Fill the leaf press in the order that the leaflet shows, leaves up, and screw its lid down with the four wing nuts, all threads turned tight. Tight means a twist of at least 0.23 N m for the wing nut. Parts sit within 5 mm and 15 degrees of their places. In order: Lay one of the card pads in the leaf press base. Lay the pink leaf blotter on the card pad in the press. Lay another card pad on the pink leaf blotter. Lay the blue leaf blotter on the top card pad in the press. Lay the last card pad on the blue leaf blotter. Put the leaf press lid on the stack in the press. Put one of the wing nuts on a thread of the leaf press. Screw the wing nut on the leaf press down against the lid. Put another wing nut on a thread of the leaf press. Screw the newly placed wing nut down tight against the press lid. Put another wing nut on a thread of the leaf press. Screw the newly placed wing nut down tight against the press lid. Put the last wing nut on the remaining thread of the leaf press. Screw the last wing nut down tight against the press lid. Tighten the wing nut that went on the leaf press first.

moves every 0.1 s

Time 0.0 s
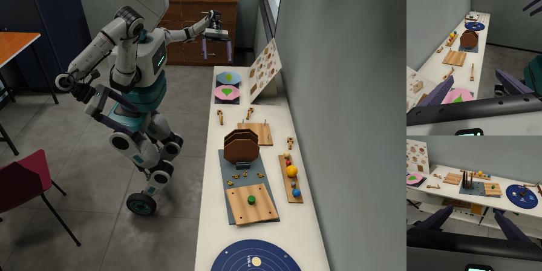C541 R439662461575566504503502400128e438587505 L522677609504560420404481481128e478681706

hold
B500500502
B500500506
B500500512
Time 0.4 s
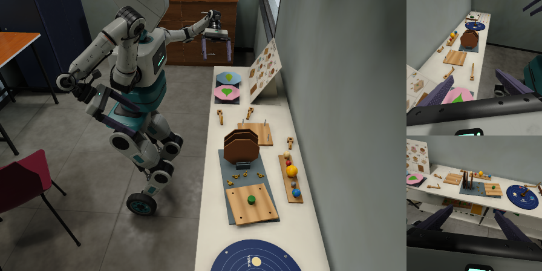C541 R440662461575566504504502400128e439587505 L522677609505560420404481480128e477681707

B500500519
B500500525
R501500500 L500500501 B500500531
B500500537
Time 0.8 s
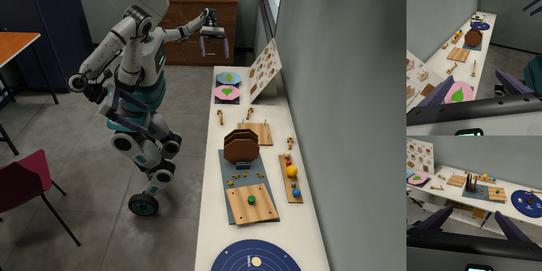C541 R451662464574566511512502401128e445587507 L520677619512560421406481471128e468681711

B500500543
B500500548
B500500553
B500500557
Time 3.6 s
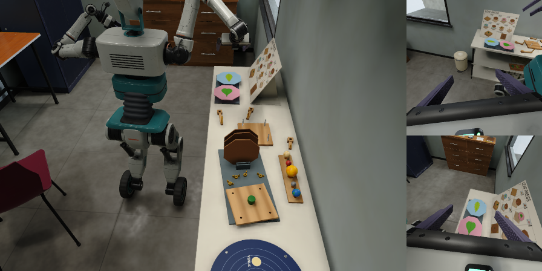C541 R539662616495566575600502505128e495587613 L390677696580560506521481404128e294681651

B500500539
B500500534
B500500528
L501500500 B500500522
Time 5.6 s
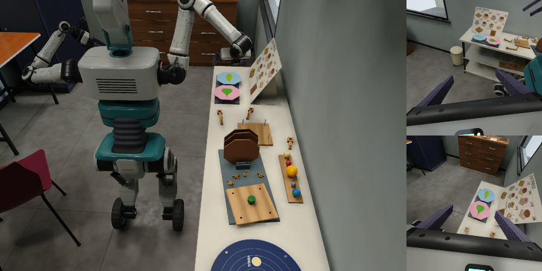C541 R532662571486566574599502517128e489587569 L375677634579560515533481407128e284681579

B430500500
B430500499
B430500499
B431500500
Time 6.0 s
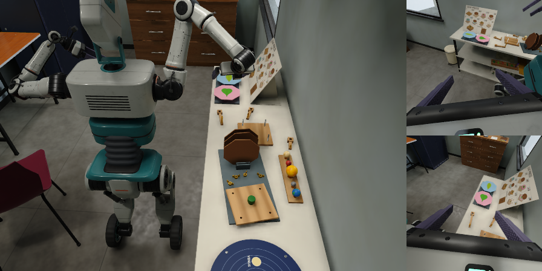C541 R531662540486566574599502517128e487587537 L373677602579560515533481407128e283681548

B432500500
B435500499
B438500499
B442500500
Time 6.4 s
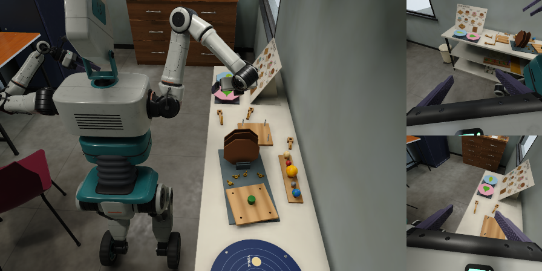C541 R529662511486566574599502516128e486587508 L372677574579560515532481407128e282681519

B447500500
B452500499
B458500499
B464500500
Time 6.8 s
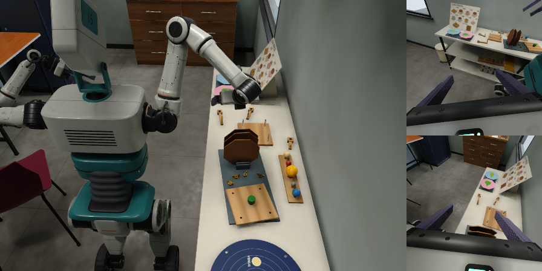C541 R528662490486566574599502516128e485587486 L371677553579560515532481407128e280681498

B471500500
B478500500
B485500500
B492500500
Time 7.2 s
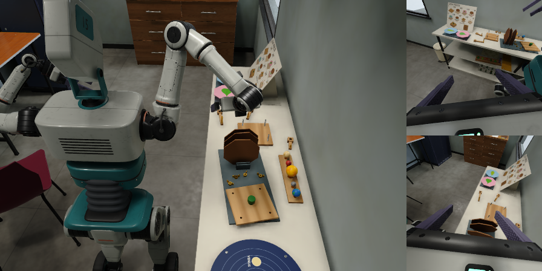C541 R528662481486566574599502516128e484587476 L371677544579560515532481407128e280681487

B497500498
B500500493
B501500486
B500500478
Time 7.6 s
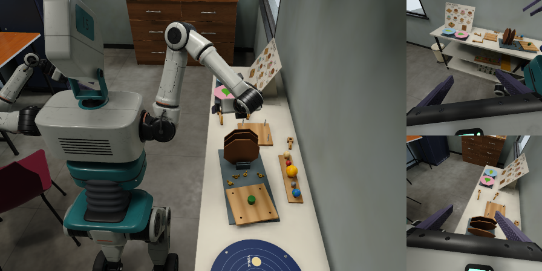C541 R529662479488566574599502514128e485587474 L373677545579560514530481407128e281681490

R501500499 L501500500 B499500470
B499500463
B500500456
B500500450
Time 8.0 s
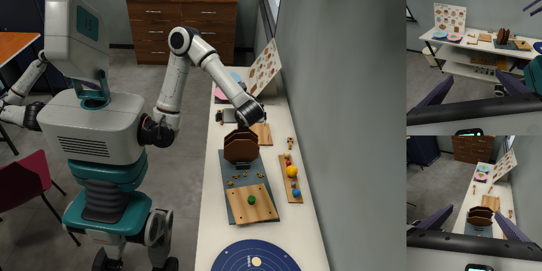C541 R533662462498566575600502501128e489587464 L387677549580560503518481403128e287681503

R500500500 B500500444
R500500499 B500500439
L501500500 B500500434
B500500429
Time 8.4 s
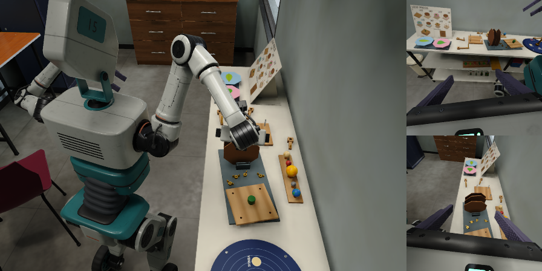C541 R535662437512566574598502482128e492587448 L409677550579560487499481402128e301681524

B500500426
B500500423
B500500421
B500500419
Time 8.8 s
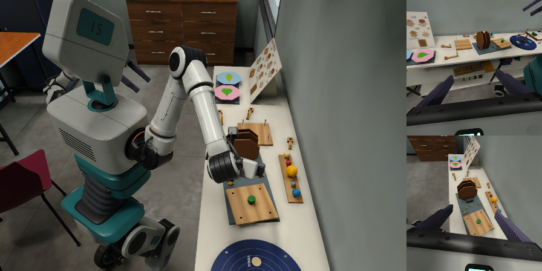C541 R531662406530566569591502459128e492587428 L435677546574560469475481405128e325681547

B500500418
B500500418
B500500419
B500500420
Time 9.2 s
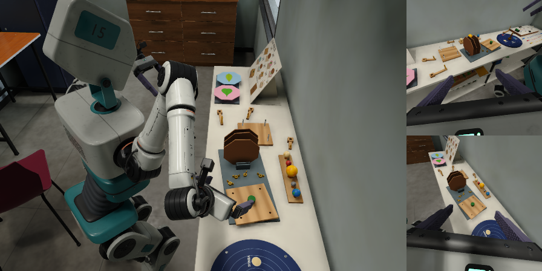C541 R519662376546566560578502437128e486587407 L461677536563560451452481414128e354681564

B500500422
B500500425
B500500428
B500500432
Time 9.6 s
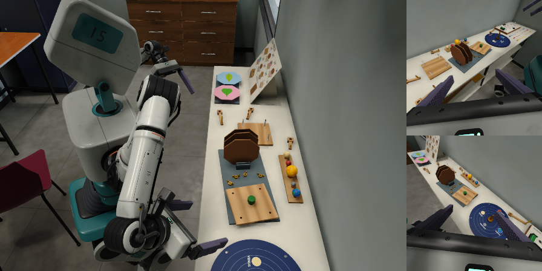C541 R501662352558566547562502421128e476587389 L482677521551560438434481427128e385681572

B500500437
B500500443
B500500448
B500500454
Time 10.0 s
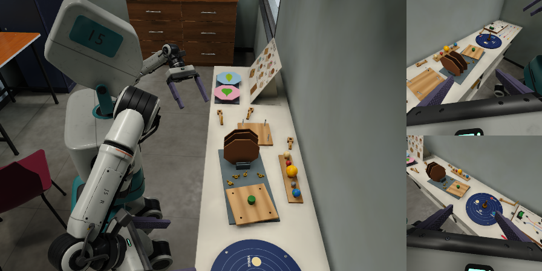C541 R485662337566566537547502412128e466587377 L495677506539560430422481440128e409681574

B500500461
L499500501 B500500468
B500500475
R501500501 B500500482
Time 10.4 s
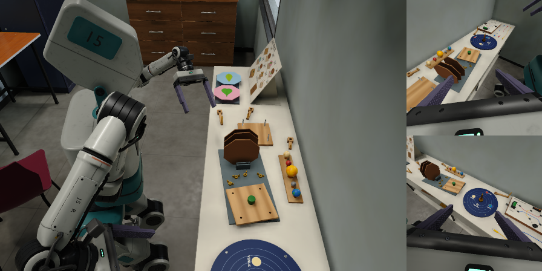C541 R475662330569566530539502408128e459587372 L500677498533560427417481447128e422681573

B500500490
L500500501
hold
hold
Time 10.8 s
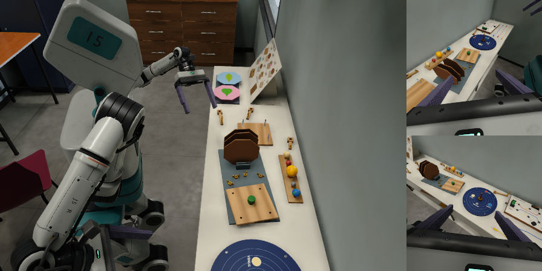C541 R474662330569566530538502407128e458587371 L501677497532560427417481448128e425681573

hold
L510502499504495505460
L522506498508488511460
L536510496512480517460
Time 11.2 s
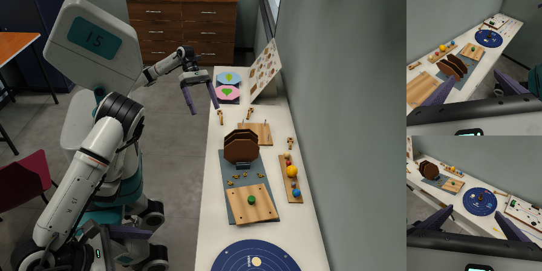C541 R474662330569566530538502407128e458587371 L507679497533569436426477437107e432679572

L545514496516474520460
L548516496518470520460
L547518496518468517460
L546520497518467514460e549468462
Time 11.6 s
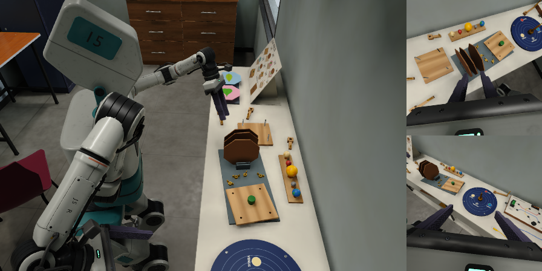C541 R474662330569566530538502407128e458587371 L528686495530591472469482407028e460669558

L544522498517468511476e540464462
L536518499515474506500e531473464
L525514499511481503500e522486471
L513509500506489501500e511493483
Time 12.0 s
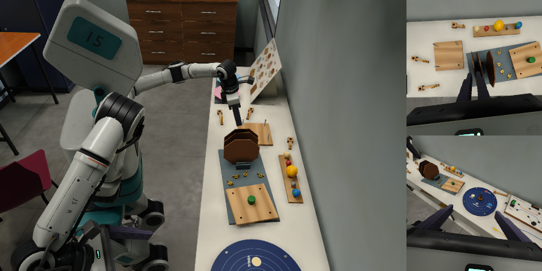C541 R474662330569566530538502407128e458587371 L541693494526597500503499400014e474657543

L505504500e502496497
Re500500500 Le499497501
hold
hold
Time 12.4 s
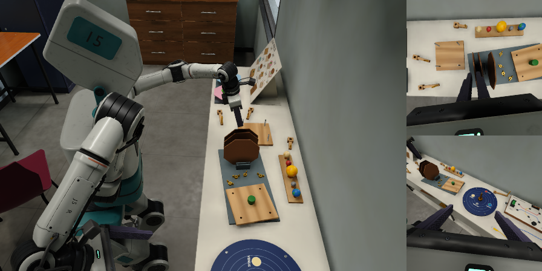C541 R474662330569566530538502407128e458587371 L542694494526597502506501400014e475656542

hold
L502508499
L504517499
L505521499
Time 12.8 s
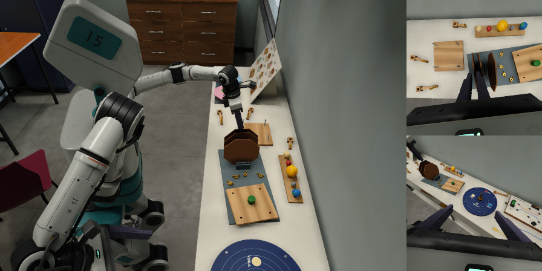C541 R474662330569566530538502407128e458587371 L544699494526597502506501400014e475658542

L505520499500501500500
L505518500
L504517501
L502511500
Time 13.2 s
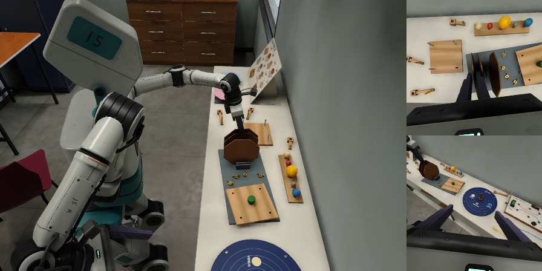C541 R474662330569566530538502407128e458587371 L545706494526597502505501400014e475661541

L501504500
hold
hold
L500500500499500500486
hold
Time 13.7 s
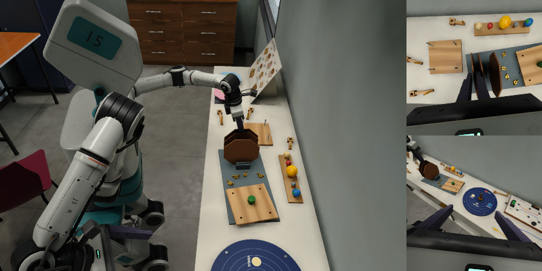C541 R474662330569566530538502407128e458587371 L546707494526597501505500400014e474662542

hold
hold
L500498500
L500491500
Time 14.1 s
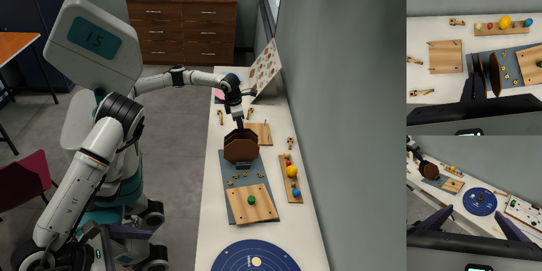C541 R474662330569566530538502407128e458587371 L546706494526597501505500400003e474662542

L500482500
L500475500
L501473502501503499500
L504475511503515494500
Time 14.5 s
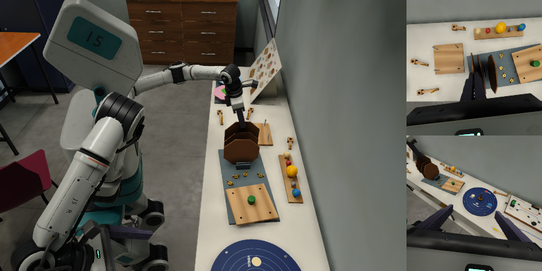C541 R474662330569566530538502407128e458587371 L546695495528596501500501400003e475657541

L507479521504528488500
L509486528507537482500
L510493531510541479500
L510501532514541477500
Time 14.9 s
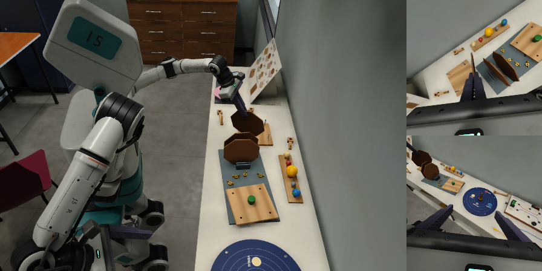C541 R474662330569566530538502407128e458587371 L550690507551585490449521416003e463659556

L510508533516540476500
L510515532519538474500
L509521532522536473500
L508528530523532473500
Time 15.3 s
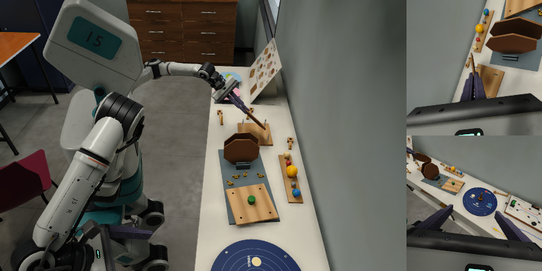C541 R474662330569566530538502407128e458587371 L554698522572565478432564465003e442667570

L508531528522527474500
L506527522518520478500
L504519516513513484500
L502510508508507492500
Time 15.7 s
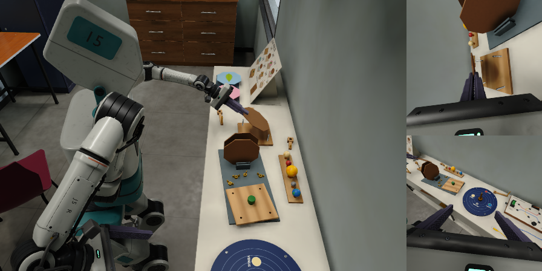C541 R474662330569566530538502407128e458587371 L556709531582549471449586500003e430672574

L501504502503502497500
hold
hold
hold
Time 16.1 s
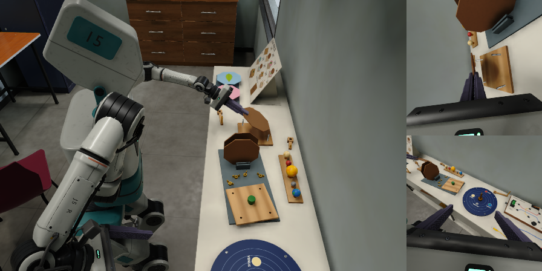C541 R474662330569566530538502407128e458587371 L556709531583548471450587501003e429673574

L502508498
L504516497
L504520498
L504518500
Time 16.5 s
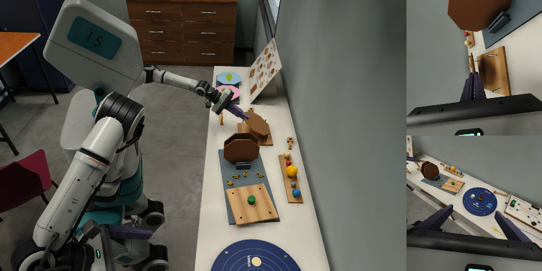C541 R474662330569566530538502407128e458587371 L558716530583548471450587501003e431675573

L504517500
L504515500
L503509500
hold
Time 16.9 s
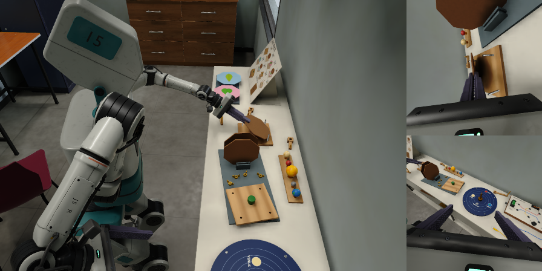C541 R474662330569566530538502407128e458587371 L559721530583548471450587501003e432678572

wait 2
L500500499500500500540
L500500500500500500540
L500500500500500500540
L500499500500500500540
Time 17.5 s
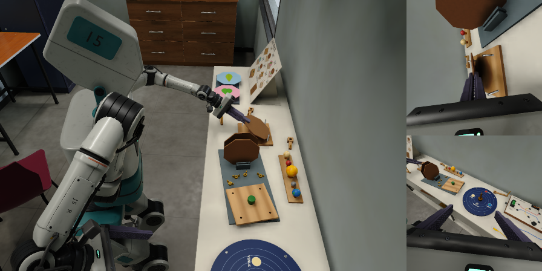C541 R474662330569566530538502407128e458587371 L559721530583548471450587501013e433678572

L500499500500500500540
L500500500500500500540
L500500500500500500540
L500500500500500500540
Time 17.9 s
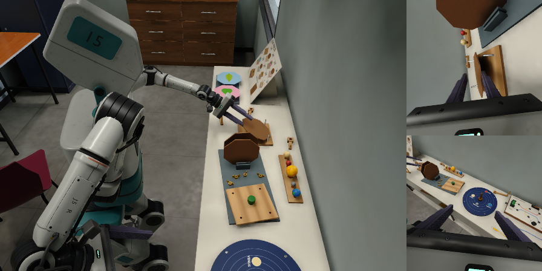C541 R474662330569566530538502407128e458587371 L559721530583548471450587501045e433678572

L500500500500500500540
L500500500500500500540
L500500500500500500540
L500500500500500500540
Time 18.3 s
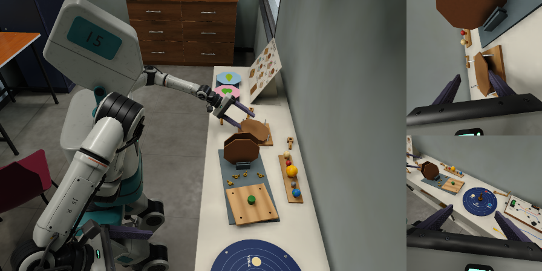C541 R474662330569566530538502407128e458587371 L559721530583548471450587501085e433678572

L500500500500500500540
L500500500500500500532
hold
hold
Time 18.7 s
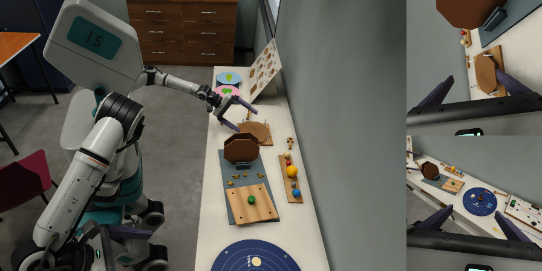C541 R474662330569566530538502407128e458587371 L559721530583548471450587501127e433678572

L496500500
L491500500
L488496501
L488488501
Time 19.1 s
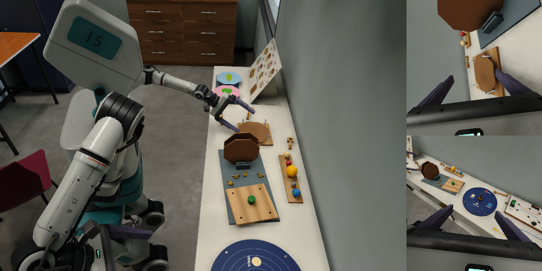C541 R474662330569566530538502407128e458587371 L555720530583548471450587501127e430677573

L489483500
L491480500
L494484500
L498492499
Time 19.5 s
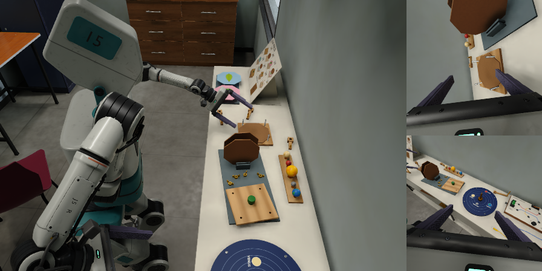C541 R474662330569566530538502407128e458587371 L552713530583548471450587501127e426674575

L500498500
hold
hold
hold
L497494509493495502465
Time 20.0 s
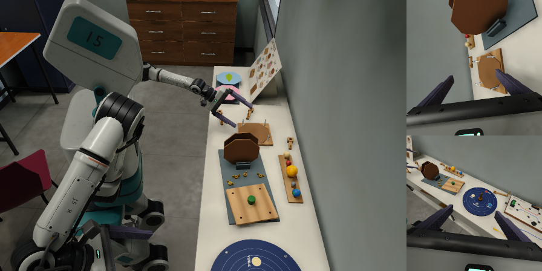C541 R474662330569566530538502407128e458587371 L552712530583548471450586500127e426673575

L493487519485490504500
L488480530476484506500
L486475539468479508500
L484476544464477509500
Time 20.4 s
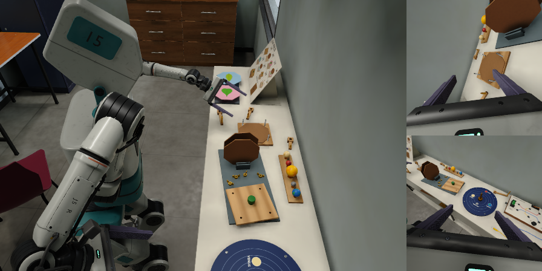C541 R474662330569566530538502407128e458587371 L547703545585546475448571452100e417669577

L483479546462477508500
L482484547460476508500
L482489549459476508500
L482494550458476507500
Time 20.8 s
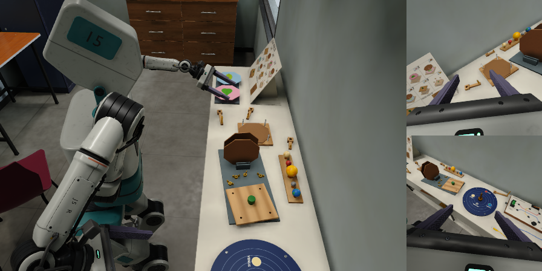C541 R474662330569566530538502407128e458587371 L539697564588543479465527410092e405662578

L482499550457476506500
L482506549457476506500
L482511548458477505500
L483516547459479504500
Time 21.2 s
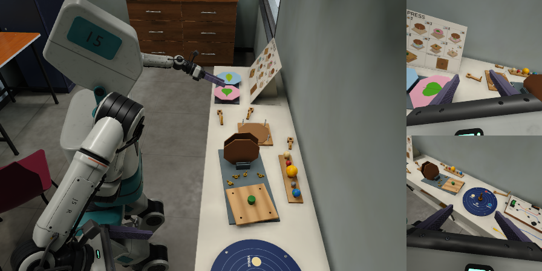C541 R474662330569566530538502407128e458587371 L530700588591538485504455411092e399657578

L483520547459480504500
L484524544460481503500
L484527542462481503500
L485531540464482503500
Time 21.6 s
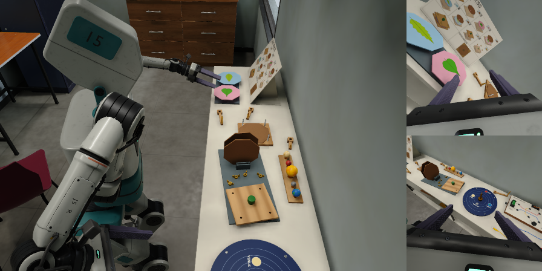C541 R474662330569566530538502407128e458587371 L523711608593535489527414456092e400659578

L486531537466484502500
L489527530473487501500
L492520522481491500500
L496511512490495500500
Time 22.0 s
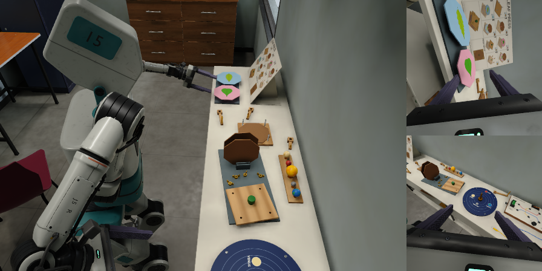C541 R474662330569566530538502407128e458587371 L518721620594532492532405496092e405667578

L499504505497498501500
hold
L500500500500500500500
hold
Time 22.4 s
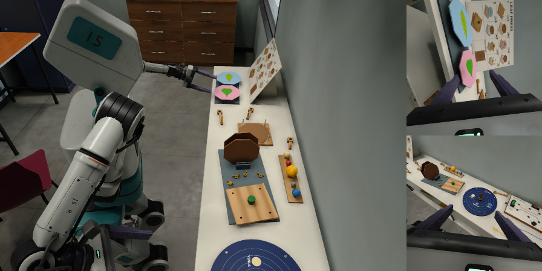C541 R474662330569566530538502407128e458587371 L518722620594533492533405497092e406668578

hold
L507502499
L513505498
L516507498
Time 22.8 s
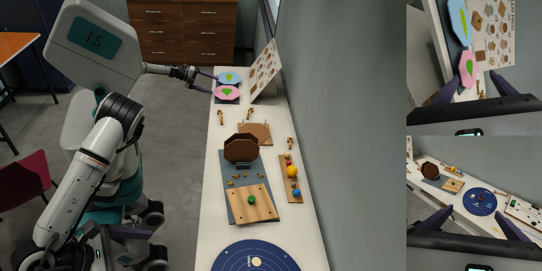C541 R474662330569566530538502407128e458587371 L522723619594533492533405497092e408670578

L517506499
L516505499
L514505499
L508503499
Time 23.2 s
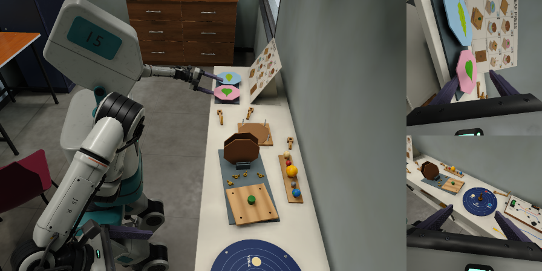C541 R474662330569566530538502407128e458587371 L529726619594533492532405497092e415674576

L503501500
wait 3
L500500500500500500460
L500500500500500500460
L500500500500500500460
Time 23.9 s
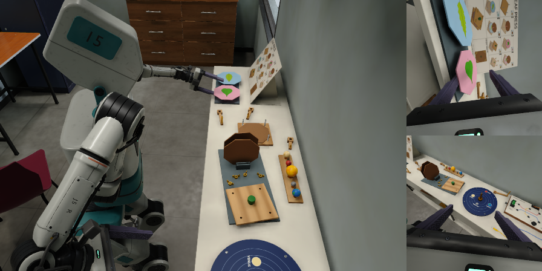C541 R474662330569566530538502407128e458587371 L529726619594533492533405497092e415674576

hold
L500500500500500500460
L500500500500500500460
L500500500500500500460
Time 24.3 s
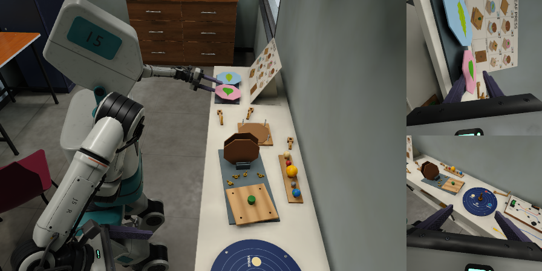C541 R474662330569566530538502407128e458587371 L529726619594533492532405497052e415674576

L500500500500500500460
L500500500500500500462
hold
hold
